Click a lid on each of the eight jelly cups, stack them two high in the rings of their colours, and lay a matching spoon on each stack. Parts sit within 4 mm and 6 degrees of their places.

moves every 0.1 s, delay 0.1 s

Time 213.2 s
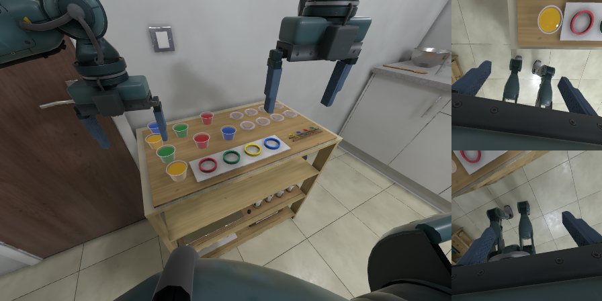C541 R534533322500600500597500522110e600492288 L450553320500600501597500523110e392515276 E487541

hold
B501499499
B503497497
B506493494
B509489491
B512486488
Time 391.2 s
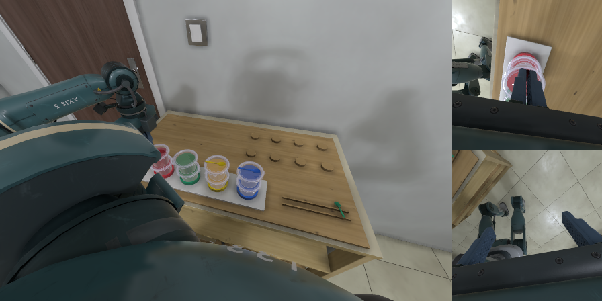C543 R592534228500600501570501429110e604504157 L439586344500600500526500596004e387540292 E545543

hold
hold
L500499500
L500492500
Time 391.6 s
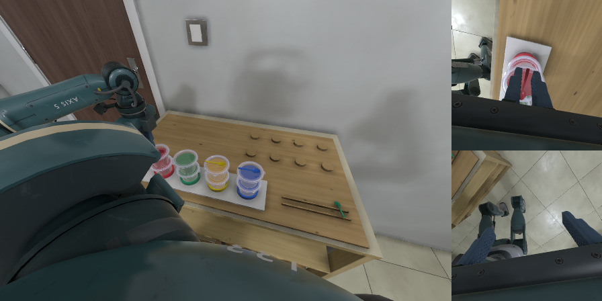C543 R592534228500600501570501429110e604504157 L439586344500600500526500596016e387540292 E545543

L503486500500499500500e500494504
L517486497499497500500e504487512
L534490492499495501500e508490526
L549495489499491502500e514496541
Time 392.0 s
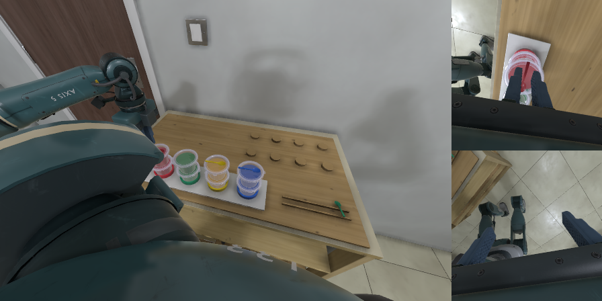C543 R592534228500600501570500429110e604504157 L444580344500600500523500597016e389536298 E545543

L559499487499486502500
L563501487498484502500
L563502486498483503500
L563501485498482503500
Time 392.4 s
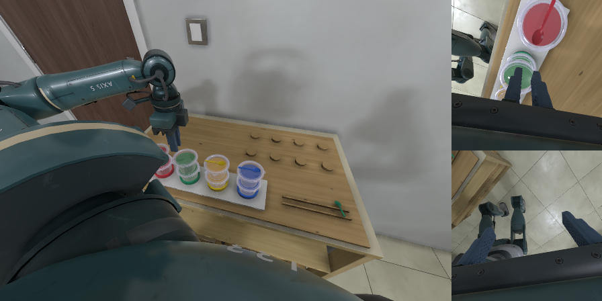C543 R592534228500600501570500429110e604504157 L469579338496600497503503600016e404536324 E545543

L563501485498481503500
Re500500499 L563501485498480503500e565503547
L563501486498479503500
L563501486498479503500
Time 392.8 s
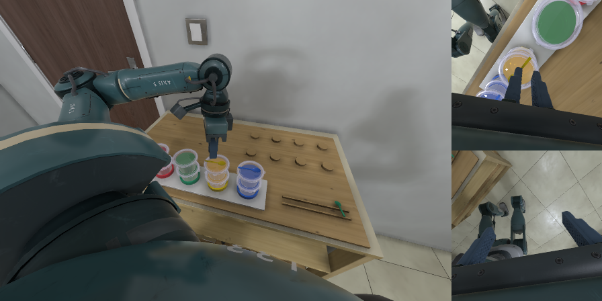C543 R592534228500600501570500429110e604504157 L497579332491599492475506597016e432538345 E545543

L563502484498479503500
L563501484498479503500
L563501485498479504500
L563501485498479504500
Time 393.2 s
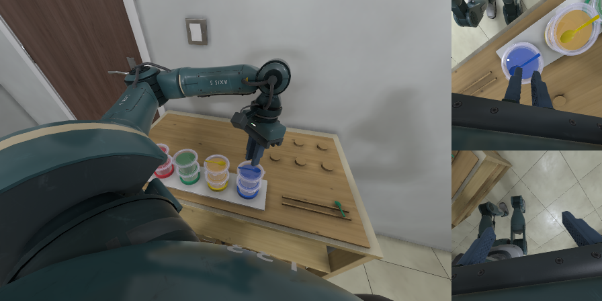C543 R592534228500600501570500429110e604504157 L524579325489598486445506584016e463539351 E545543

L563501486498480503500e561496495
L563501486498480503500
L563501486498480503500
L563501486498481503500
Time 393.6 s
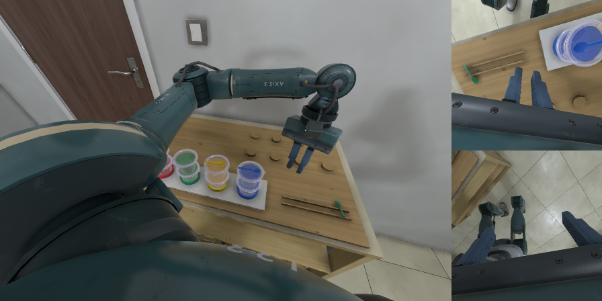C543 R592534228500600501570500429110e604504157 L552580319488597479423504563016e490538347 E545543

L563503486498482502500
L558513483498482502500
L548526481499483502500
L529538482499486502500
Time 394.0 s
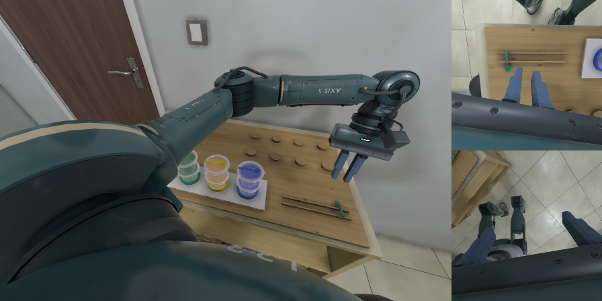C543 R592534228500600501570500429110e604504157 L578583311490596473408502540016e511540334 E545543

L511544485499488501500
L501537490500492500500
L498524493500497500500
L499512497
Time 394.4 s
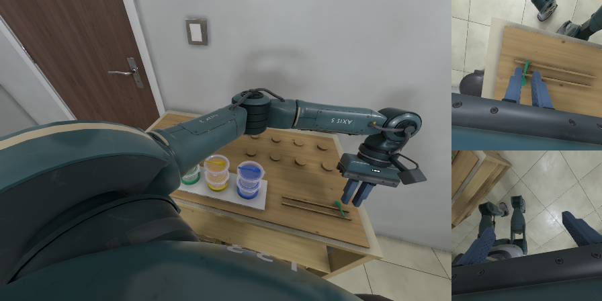C543 R592534228500600501570500429110e604504157 L583599305492595471403500526016e513547332 E545543

hold
hold
hold
L499507498
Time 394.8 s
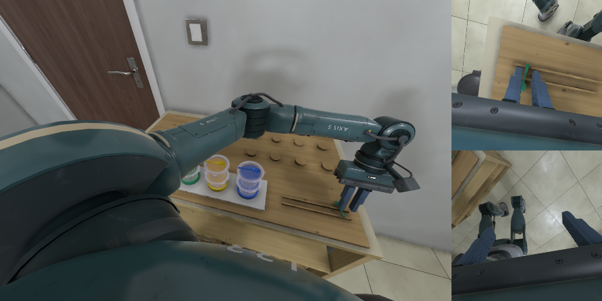C543 R592534228500600501570501429110e604504157 L583601305492595471403500526016e513548332 E545543

L499514496
L499515496
L499511497
hold
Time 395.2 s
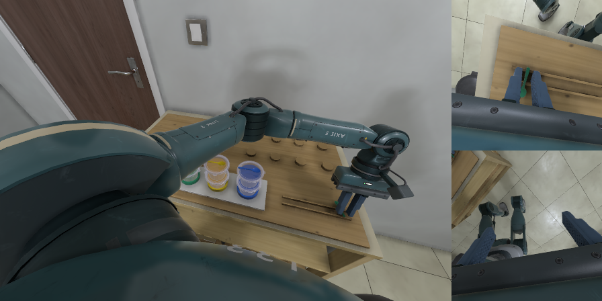C543 R592534228500600501570501429110e604504157 L582607303492595471403500526016e513551332 E545543

L500501499
hold
hold
L500500500500500500497
hold
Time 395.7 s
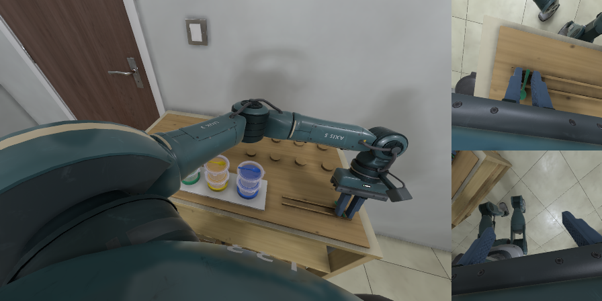C543 R592534228500600501570501429110e604504157 L582607303492595471403500526014e513551332 E545543

L500500500500500500497
hold
L500500500500500500497
hold
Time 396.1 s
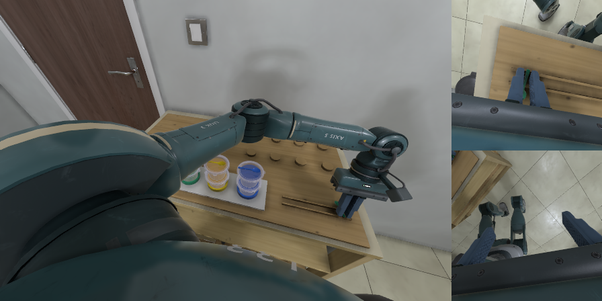C543 R592534228500600501570501429110e604504157 L582607303492595471403500526006e513551332 E545543

L500500500500500500497
hold
L500498500
L500489501
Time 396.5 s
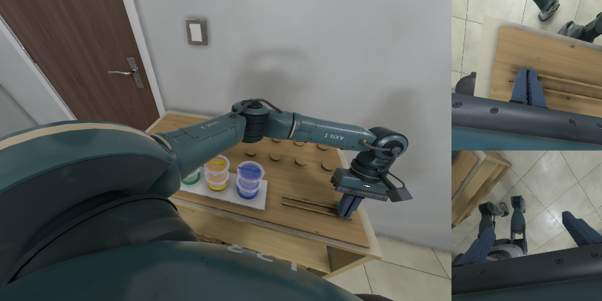C543 R592534228500600501570501429110e604504157 L582607303492595471403500526004e513551332 E545543

L500476501500501500500
L500460501500506499507
L497449502501512498500
L485446505502516497500
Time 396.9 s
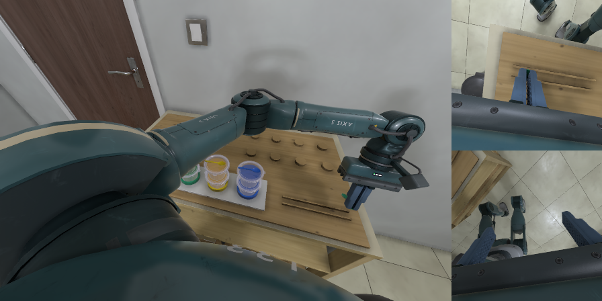C543 R592534228500600501570501429110e604504157 L582591304491596472406501535004e513543333 E545543

L469453510502518496500
L453471515502520496500
L442488518502521496500
L437497519502522497500
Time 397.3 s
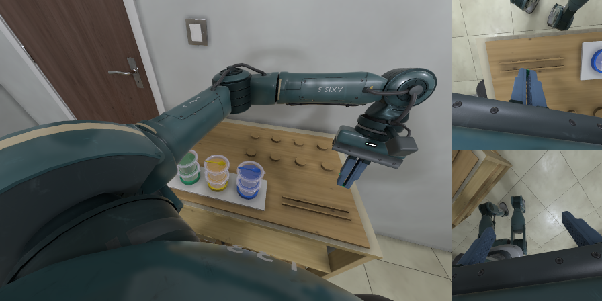C543 R592534228500600501570501429110e604504157 L563577309490597479421505560004e498536343 E545543

L436500519502523497500
L436501518502524496500
L436501519502524496500
L436501519502524496500
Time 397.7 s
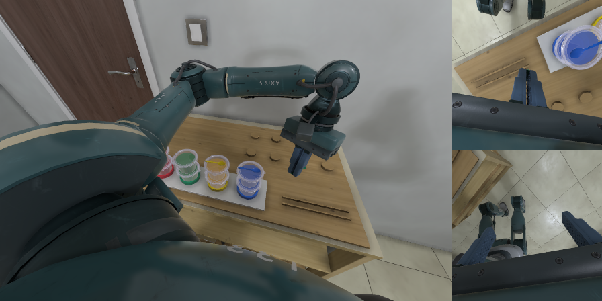C543 R592534228500600501570501429110e604504157 L535577317491599486447507584004e472537351 E545543

L436501519502524496500
L436501519502524496500
L436501519503523497500
L437500519503522497500
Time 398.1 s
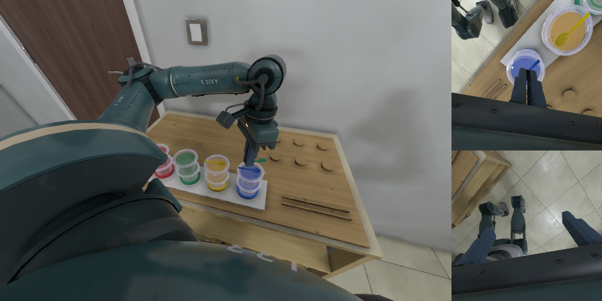C543 R592534228500600501570501429110e604504157 L507577325493600493480505598004e440538348 E545543

L437500519502522497500
L436500519502521497500
L437500518502519497500
L442501517502517497500e443496443
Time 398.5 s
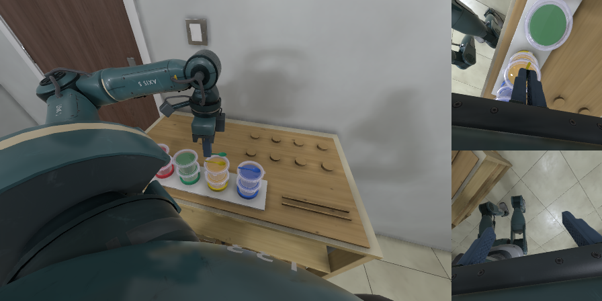C543 R592534228500600501570501429110e604504157 L480577333498600498511502599004e408536329 E545543

L449502515501514498500e457500447
L463505511501509499500
L478507506501504500500
L490505503
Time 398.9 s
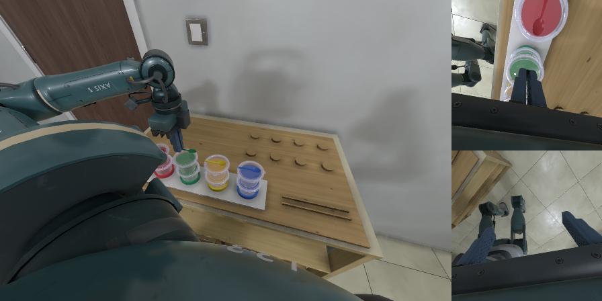C543 R592534228500600501570501429110e604504157 L464579338500600500525500597004e395536311 E545543

L497502501
hold
hold
L501506500
L501512500500501500500
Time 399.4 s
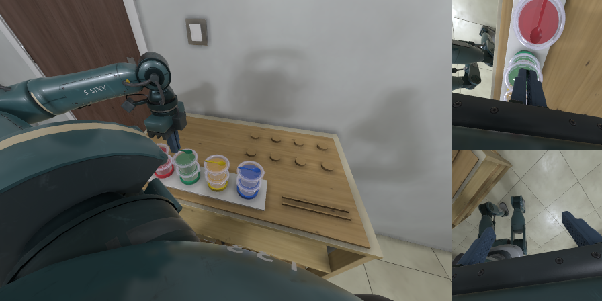C543 R592534228500600501570501429110e604504157 L463580338500600500526500597004e394536310 E545543

L500513500
L500509500
L500504500
hold
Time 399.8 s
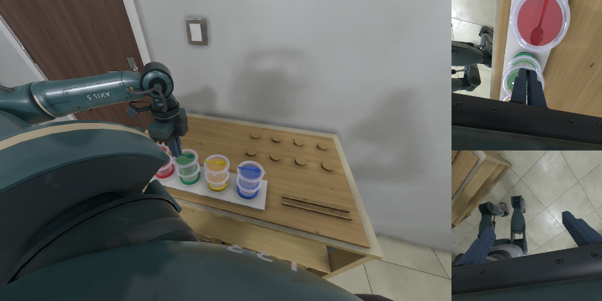C543 R592534228500600501570501429110e604504157 L463585338500600500526500596004e394535310 E545543

hold
L500500500500500500540
L500499500500500500540
L500498500500500500540
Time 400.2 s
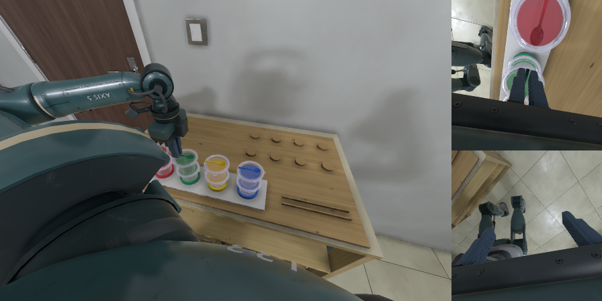C543 R592534228500600501570501429110e604504157 L463585338500600500526500596017e394535309 E545543

L500497500500500500540
L500493500500500500540
L501487500500500500540
L502474501500500500540
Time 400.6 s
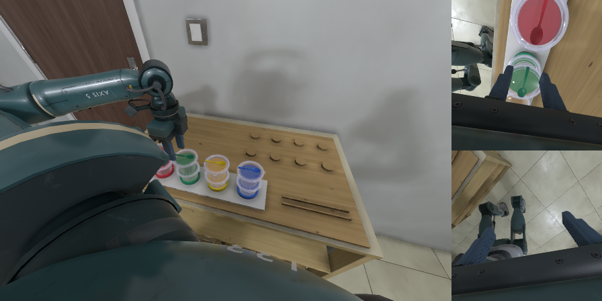C543 R592534228500600501570501429110e604504157 L463581338500600500526500596053e394535310 E545543

L506463503500500500537
L517460507
L529462512
L536468515499500500500
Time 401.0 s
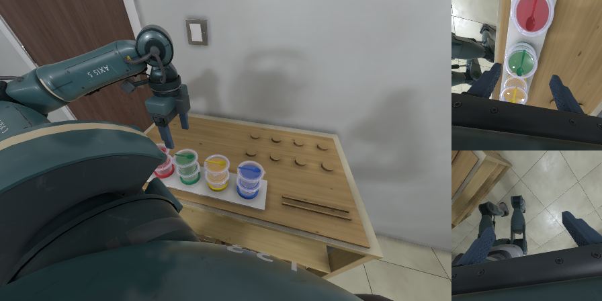C543 R592534228500600501570500429110e604504157 L470565341500600501526499596089e402535322 E545543

L538476515
L531484513
L520490509e522497517
L510495504e510497506
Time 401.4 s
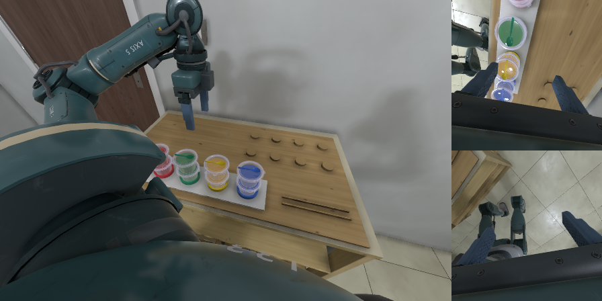C543 R592534228500600501571500429110e604504157 L482557346500600500526500596090e416535336 E545543

L503498501e502498501
hold
hold
hold
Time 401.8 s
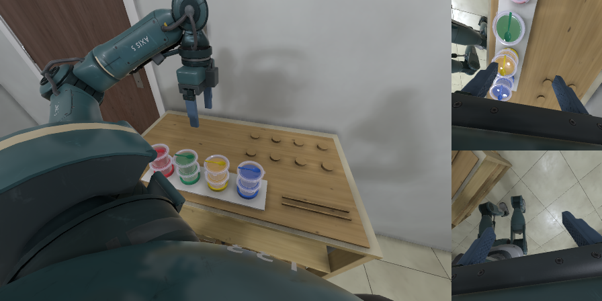C543 R592534228500600501570501429110e604504157 L483556347500600500526500596090e417534336 E545543

hold
hold
hold
hold
